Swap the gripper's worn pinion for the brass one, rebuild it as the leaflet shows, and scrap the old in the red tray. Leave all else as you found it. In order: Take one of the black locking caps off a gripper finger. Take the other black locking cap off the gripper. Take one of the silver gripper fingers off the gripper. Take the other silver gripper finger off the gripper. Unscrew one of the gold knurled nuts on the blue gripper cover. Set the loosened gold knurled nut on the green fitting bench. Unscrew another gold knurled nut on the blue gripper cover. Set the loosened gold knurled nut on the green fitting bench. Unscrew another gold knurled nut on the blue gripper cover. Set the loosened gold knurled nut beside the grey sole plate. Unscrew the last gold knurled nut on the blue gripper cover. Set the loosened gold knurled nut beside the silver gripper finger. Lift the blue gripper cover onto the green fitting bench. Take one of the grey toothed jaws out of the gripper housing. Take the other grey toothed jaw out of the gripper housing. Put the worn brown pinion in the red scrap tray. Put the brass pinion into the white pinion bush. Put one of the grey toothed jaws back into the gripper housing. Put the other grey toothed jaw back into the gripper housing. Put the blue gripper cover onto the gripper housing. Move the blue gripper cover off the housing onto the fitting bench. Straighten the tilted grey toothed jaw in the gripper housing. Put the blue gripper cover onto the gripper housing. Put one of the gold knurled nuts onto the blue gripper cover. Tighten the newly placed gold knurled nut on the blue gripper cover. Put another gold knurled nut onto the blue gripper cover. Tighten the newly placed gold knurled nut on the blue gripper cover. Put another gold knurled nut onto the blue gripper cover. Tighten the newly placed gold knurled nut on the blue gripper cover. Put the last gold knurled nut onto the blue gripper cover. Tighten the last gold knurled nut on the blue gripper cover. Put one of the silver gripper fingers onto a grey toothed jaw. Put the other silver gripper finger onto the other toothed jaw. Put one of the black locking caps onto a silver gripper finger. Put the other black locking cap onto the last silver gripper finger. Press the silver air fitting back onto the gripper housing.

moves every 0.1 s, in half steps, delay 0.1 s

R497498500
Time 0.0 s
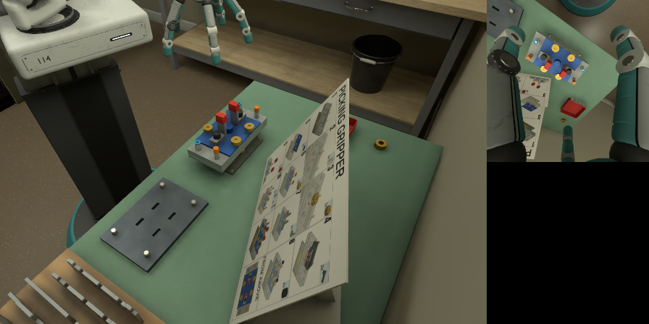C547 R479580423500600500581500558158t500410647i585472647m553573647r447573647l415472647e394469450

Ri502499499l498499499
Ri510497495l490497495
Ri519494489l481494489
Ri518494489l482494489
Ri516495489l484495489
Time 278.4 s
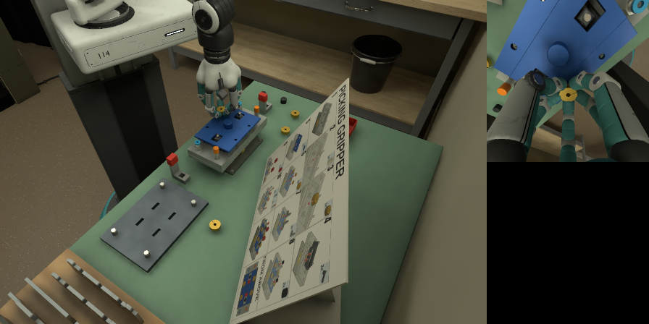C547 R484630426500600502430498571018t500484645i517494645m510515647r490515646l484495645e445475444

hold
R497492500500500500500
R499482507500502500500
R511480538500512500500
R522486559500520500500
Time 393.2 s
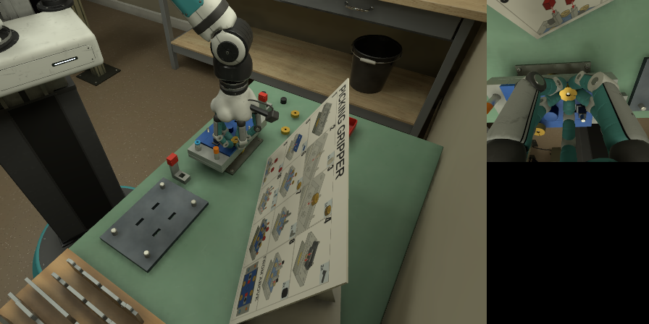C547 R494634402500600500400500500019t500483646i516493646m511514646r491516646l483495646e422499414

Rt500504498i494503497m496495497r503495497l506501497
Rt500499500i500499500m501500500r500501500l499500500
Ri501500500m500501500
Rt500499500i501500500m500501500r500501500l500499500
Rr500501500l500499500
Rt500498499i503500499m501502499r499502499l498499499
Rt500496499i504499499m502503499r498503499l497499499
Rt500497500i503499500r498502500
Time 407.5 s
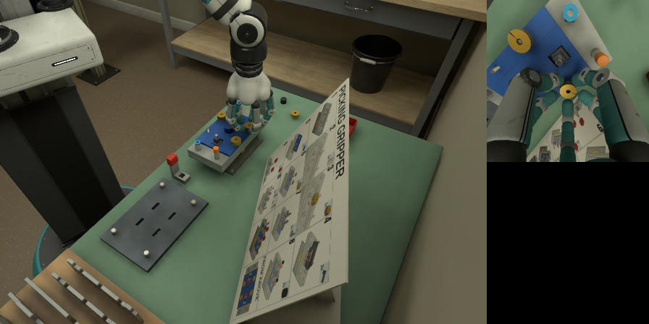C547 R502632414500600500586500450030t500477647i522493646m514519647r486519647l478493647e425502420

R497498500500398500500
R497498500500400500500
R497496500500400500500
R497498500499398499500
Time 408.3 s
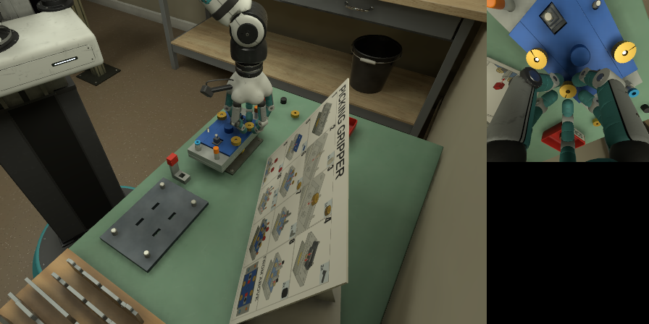C547 R502632414500600500551500586031t500477647i522493646m514519647r486519647l478493647e425502420

R496502502500398500500
R496502502500400500500t500502500i499501500m498498500r501498500l502501500
R497502500500412500500t500505500i496502500m497496500r503496500l505502500
R499500501501430499500m497495500r503496500
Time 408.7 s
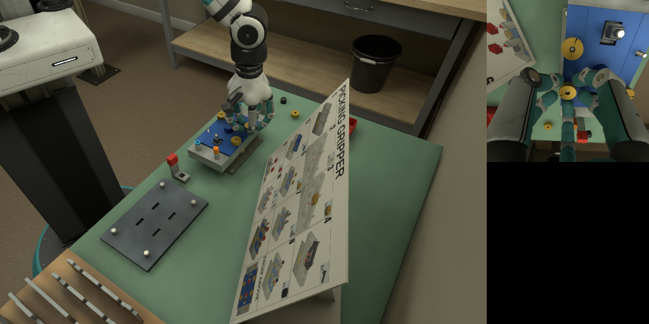C547 R502633414499600500476500597030t500477647i522493646m514518647r486519647l478493647e426502420

R497498500501460499500t500505500i495501500m496495500r503496500l505502500
R497498500t500501500i495501500m498497500r504495500l505502500
Ri495501500m499499499r501499500l501500500
Rt500505498i495501498m496494496r504495497l506502497
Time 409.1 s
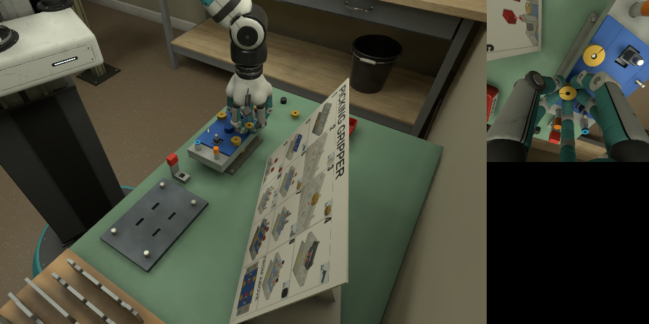C547 R502633414500600500445500584022t500481647i518494647m511515648r488515648l482494648e426503420

R497498500500504500500t500511494i487504492m490487491r509489491l514504491
R497498500500530500500t500517491i480506486m486481486r514482486l521507486
R497498500499560499500t500517490i478507485m485479485r514481485l523507485
R497498500499582499500i479507486m485480485l522507486
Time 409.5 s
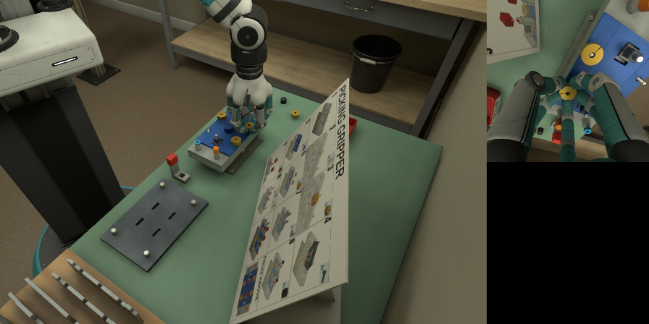C547 R502633414500600500449499586019t500482647i517495647m511514647r489514647l483495647e426503420

R497496500500594500500l522506487
R497496500500600500500
R497496500500602500500m484481485
R497496500500600500500
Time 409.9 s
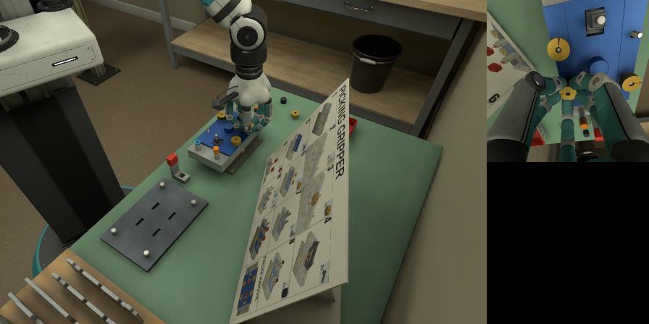C547 R502633414500600500512500599018t500483646i516495646m511514647r490514646l484495646e426503420

R497498500500600500500
R497496500500602500500
R497496500500602500500
R497498500500602500500
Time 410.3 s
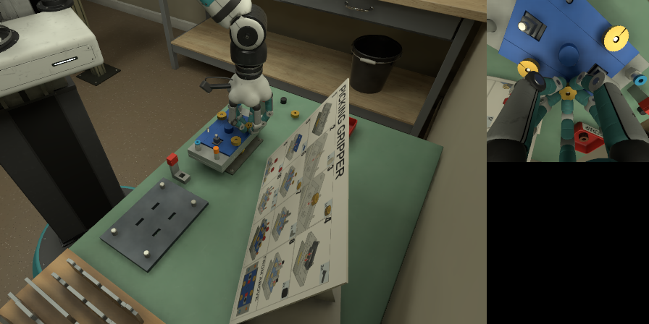C547 R502633414500600500584500554018t500483646i517495646m510514647r489514646l484495646e426503420

R497496500500600500500
R497496500500600500500
R497498500500602500500
R497498500500602500500
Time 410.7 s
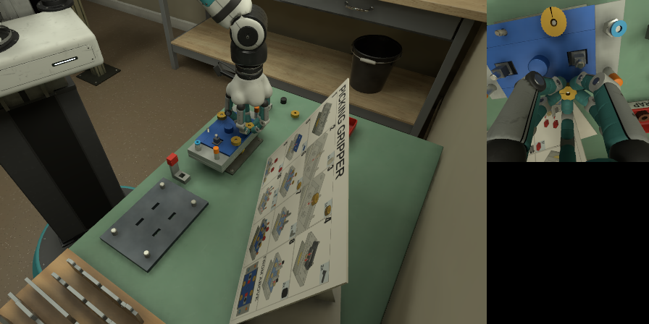C547 R502633414500600500598500480018t500483646i517495646m510514647r489513646l484495646e426503420

R497496500500600500500r515483487l522506486
R497496500500600500500
R497498500501602499500
R497498500501602499500
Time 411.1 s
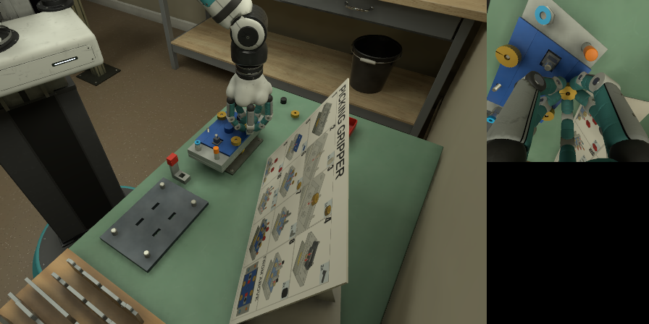C547 R502633414499600500556500417018t500483646i517495646m510514647r489513646l484494646e426503420

R497496500500602500500
R497498500500600500500
R497498500500600500500
R497496500500602500500
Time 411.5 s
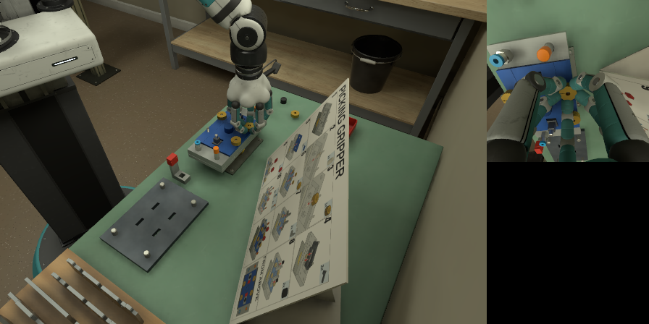C547 R502633414500600500490500400018t500483646i517495646m510514647r489513646l484494646e426503420

R497498500500602500500
R497498500500598500500t500512493i483504490m488486490r512487490l517506490
R497498500500588500500t500504498i494501497m496495497r504495497l506502497
R497498500500572500500t500499500i501500500m500501500r499500500l500499500
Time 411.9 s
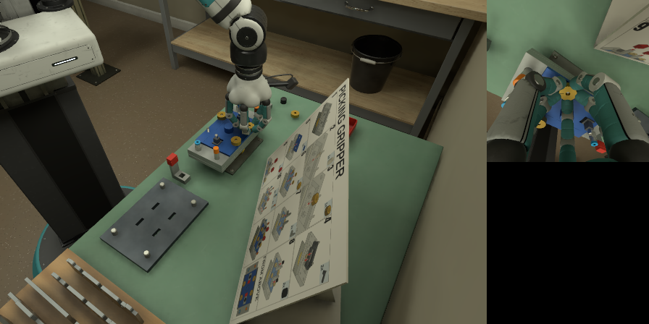C547 R502633414500600501418500443018t500482646i517495646m510514647r489514647l484495647e426503420

R497496500500540500500r499500500l500499500
R497496500499508499500t500499500m500501500r499500500l500499500
R497494500499472499500i501500499r500500499l500500499
R497492500500440500500t500498499i503499499m502502499r499502499l498499499
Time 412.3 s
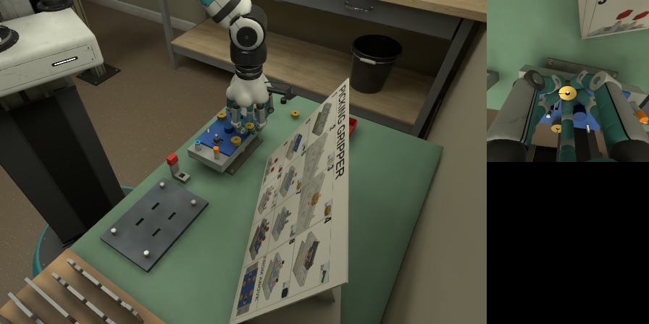C547 R502633414500600500404500473023t500480647i518494647m511515647r488515647l482494647e426502420

R497492500500418500500t500496499i504499499m502503499r498504499l496499499
R497494500500406500500
R496496502500400500500t500499500i501500501m502502500
R499498501500398500500i500499501m501502500
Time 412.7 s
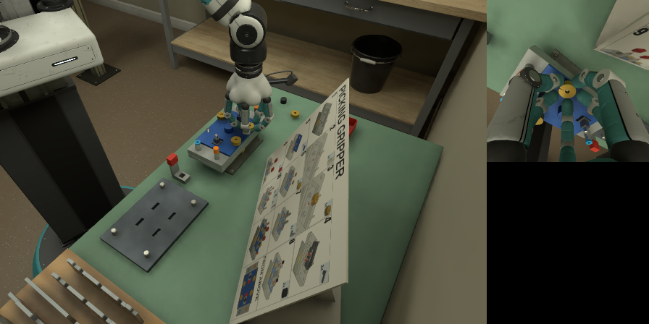C547 R502632414500600500428500431027t500478646i521494645m513517646r487517646l479493646e425502420

R499498501500400500500t500500501i500499501m501501500
R497498500500400500500
R497498500500398500500r501500500
R497498500500398500500
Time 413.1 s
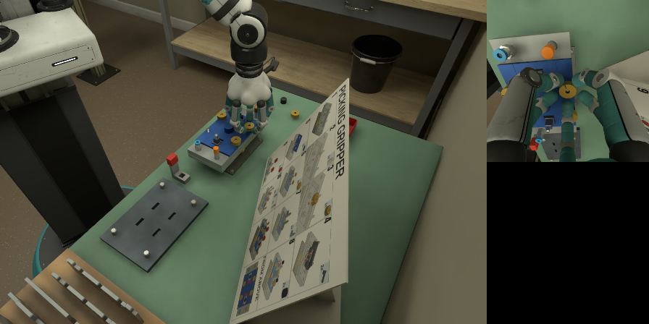C547 R502632414500600500507500400031t500477647i522493646m514519646r486519646l478493646e425502420

R497498500500400500500
R496498502501400499500
R496498502501398499500
R497496500500398500500
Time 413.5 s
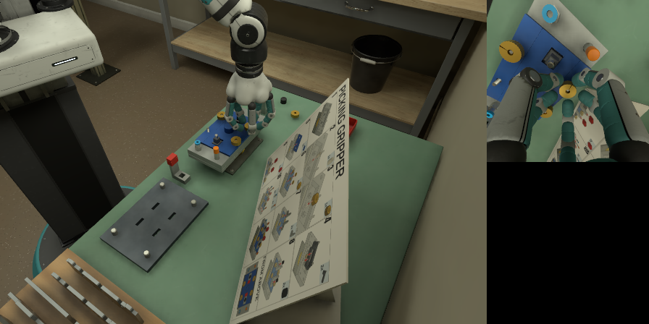C547 R502632414500600500575500434031t500476647i522493647m514519646r486519646l478493646e425502420

R499496499500400500500
R497498500500400500500
R497498500500400500500
R497498500500398500500
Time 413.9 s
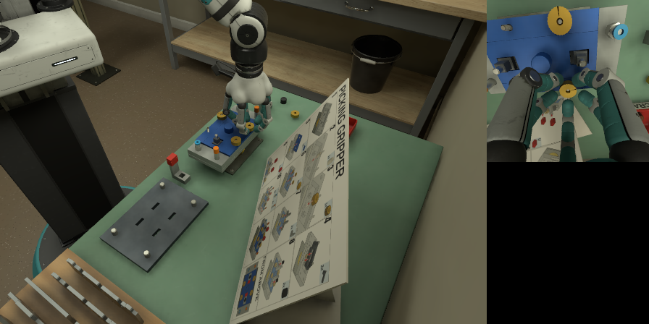C547 R502632414500600501600500496031t500476647i522493647m514519646r486519646l478493646e425502420

R497498500499398499500
R497498500499400499500
R497498503500400500500
R497500503500398500500
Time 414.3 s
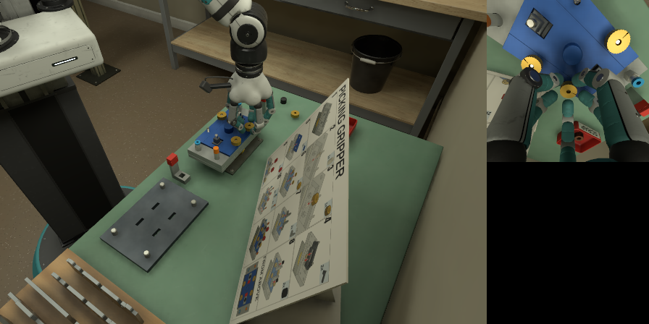C547 R502632414500600500567500574031t500476647i522493646m514519646r486519646l478493646e425502420

R497500500500398500500
R497500500500400500500
R497502500500402500500t500503499i499501500m500499500l501501500
R496504502500412500500t500506499i495502500m498497500r502497500l504502500
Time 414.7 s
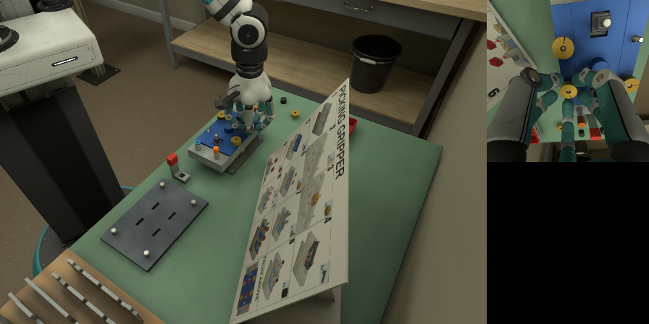C547 R502633414500600500495500600030t500476647i522493646m513519646r486519646l478493646e426502420

R497500500501430499500m498497500
R497498500501460499500t500504500i495501500m498497500r502497500l504501500
R497498500499486499500t500499500i495501500m498497500r502496500l505501500
Ri499500499m497496500r502497500l502500500
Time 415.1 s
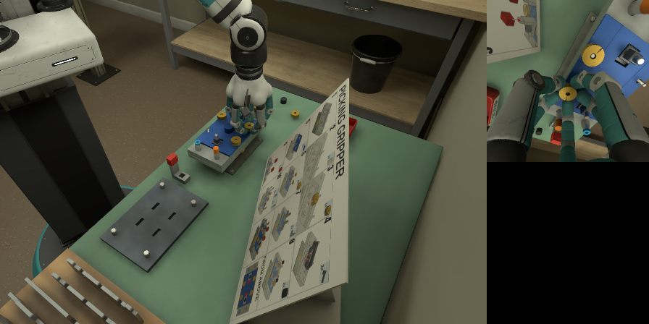C547 R502633414500600500448500585024t500481646i519494647m512517646r488517646l481494646e426503420

Rt500503499i496501498m498497499r502498499l504501498
R497498500500506500500t500510496i487504493m493491494r507491494l512504493
R497498500500530500500t500515493i479507488m489485488r511485489l519507488
R497498500500560500500t500516491i477508485m487482486r513482486l522507486
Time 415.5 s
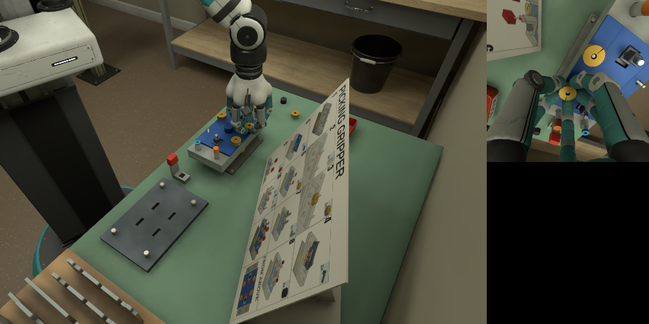C547 R502633414500600500447500584020t500482646i517494647m511515647r489515646l482494647e426503420

R497496500500582500500r512482487
R497496500500594500500i479508486m488483487
R497496500500600500500t500514492i479509486r511482487l520507487
R497496500500602500500
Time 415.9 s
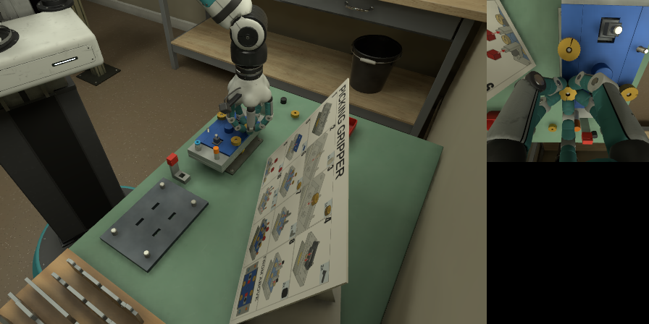C547 R502634414500600500492500600018t500483646i516494646m510514646r490515646l483494646e426503420

R499496501500602500500
R499496501500600500500
R497496500499600499500
R497496500499602499500
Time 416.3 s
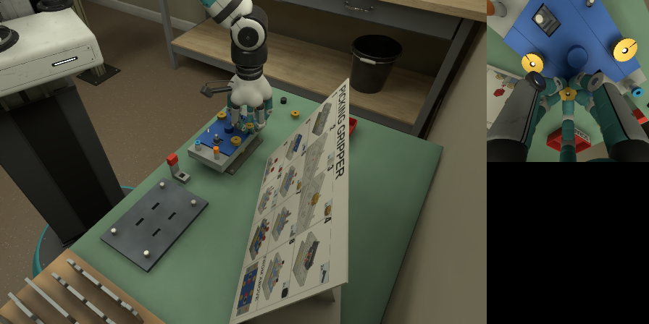C547 R502634414499600500572501570018t500483646i516494646m510514646r490515646l483494646e426503420

R497496500501602499500
R497496500501602499500
R497496500500600500500
R497496500500600500500i479510486r510482488
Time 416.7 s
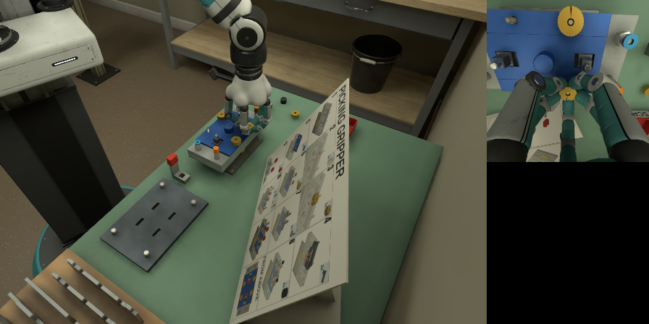C547 R502634414500600500600500509018t500483646i516494646m510514646r490515646l483494646e426503420

R497496500500602500500
R497496500500602500500
R497496500500600500500
R497496500500600500500l519508488
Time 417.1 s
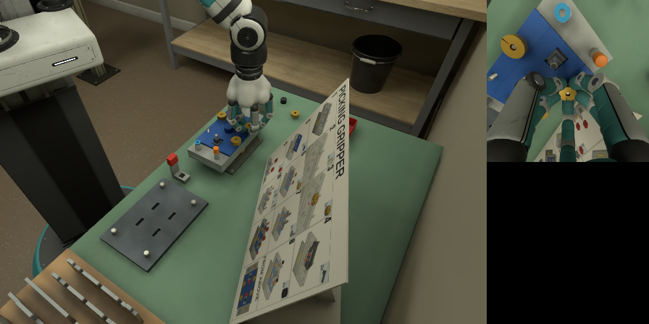C547 R502634414500600500577500436018t500483646i516495646m510514646r490515646l483494646e426503420

R497496500500602500500
R496496499500602500500
R496496499499602499500
R496496499499602499500
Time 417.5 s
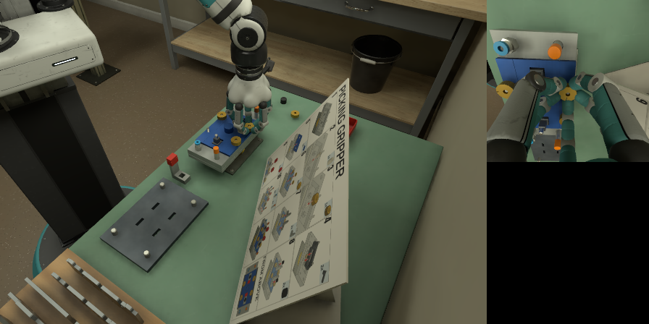C547 R502634414500600501500501400018t500483646i516495646m510514646r490514646l483494646e426503420

R497496500500600500500
R497496500500600500500i479511486m488484488l519509488
R496496499500600500500t500511493i484508489m491487491r508486491l515507491
R497496500500588500500t500504498i494503497m497496497r503495497l505502497
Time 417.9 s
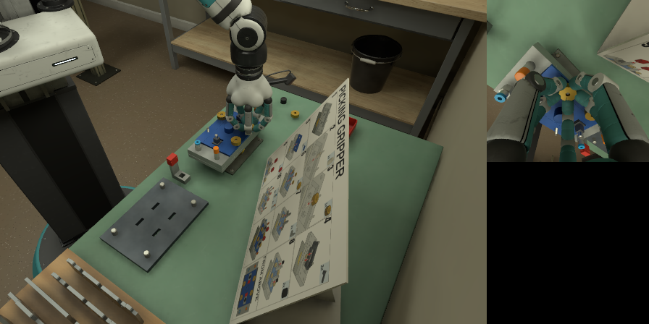C547 R502634414500600500430500429018t500483646i516495646m510514646r490514646l483494646e426503420

R496496502500570500500t500499500i500499500m501500500r500501500l500499500
R496496502500540500500i501500500
R496494502500508500500t500499500i501500500m501500500l500500499
R497492500500472500500m500501499r499500499l499500499
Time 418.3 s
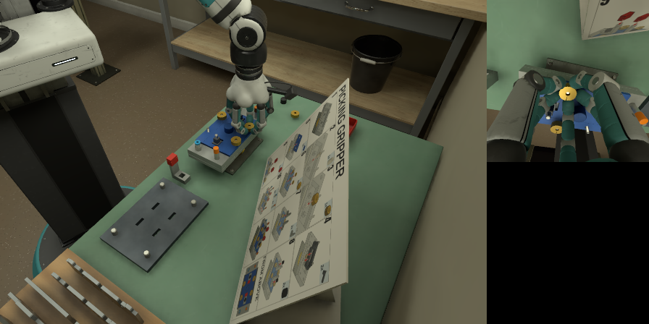C547 R502634414500600500404500473022t500481646i518493647m511515646r489516646l482494647e426503420

R497492500500442500500t500498499i502500499m501503499r498502499l497499499
R497494500500418500500t500497500i502499499r497503500l497499500
R497494500500404500500t500497499m501502500r498502500
R497496500500400500500t500498500i503499500r499501501
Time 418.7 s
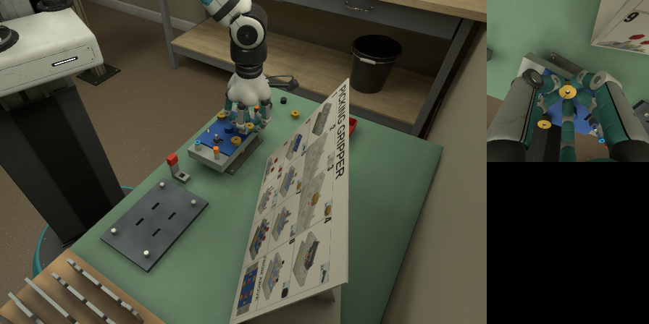C547 R502633414500600500422500438026t500479646i519494646m512517645r488517645l480493646e426502420

R497498500500400500500m501500501
R497498500500400500500
R497498500500398500500t500499501m501500501
R497498500501398499500
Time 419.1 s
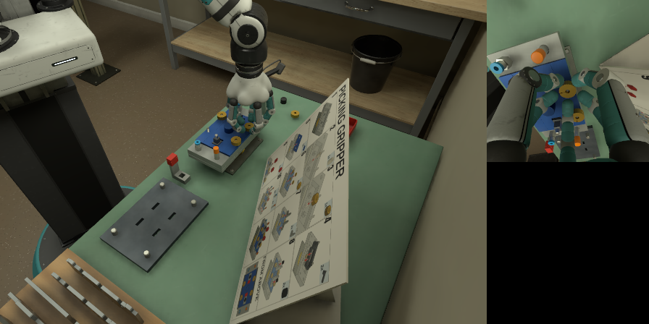C547 R502632414500600500478500403029t500477646i522493646m513518646r486519646l479493646e425502420

R496498502501400499500m500501500
R497498500500400500500r500501500l499500501
R497498500500398500500
R497498500500398500500
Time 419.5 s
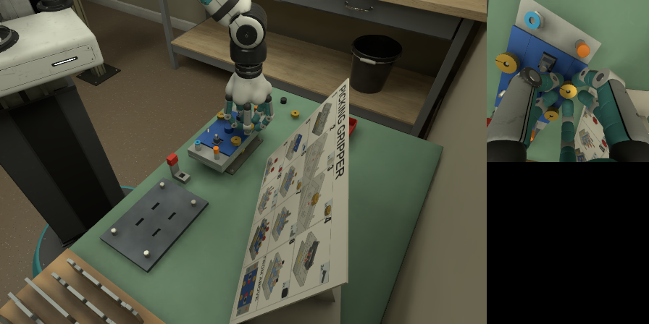C547 R502632414500600500553500415030t500476647i522493646m514519646r486518646l479493646e425502420

R497496500500400500500
R499496501500400500500
R499498501500400500500
R497498500500398500500
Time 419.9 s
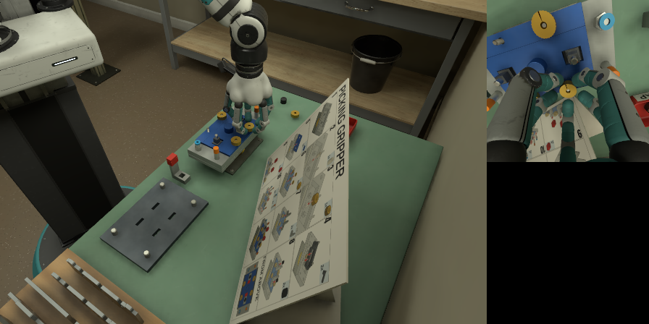C547 R502632414500600500599500486031t500476647i522493646m513519646r486519646l478493647e426502420

R496498502501398499500
R496498502501400499500
R497498500499400499500
R497498500499398499500
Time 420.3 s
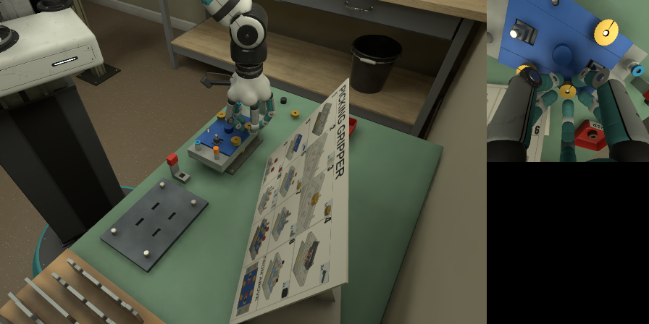C547 R502632414500600501585500552031t500476647i522493646m513519646r486519646l478493647e426502420

R497498500500398500500
R497500500500400500500
R497502500500400500500
R496504502500402500500t500502500i499500500m500499500r500499500l502501500
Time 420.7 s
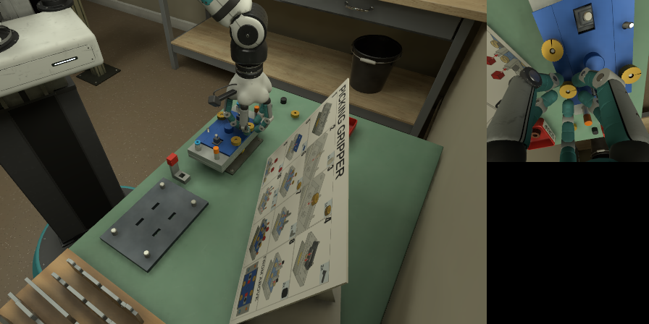C547 R502633414500600500515500599031t500476647i522493646m513519646r486519646l478493647e426502420

R496504502500412500500t500505500i496501500m499497501r502496500l505502500
R497500500499428499500t500505500l505502500
R497498500499460499500t500505500i496502500m498496500r503496500l506502500
R497496500500488500500t500505500i496502500m497495500r503496500l506502499
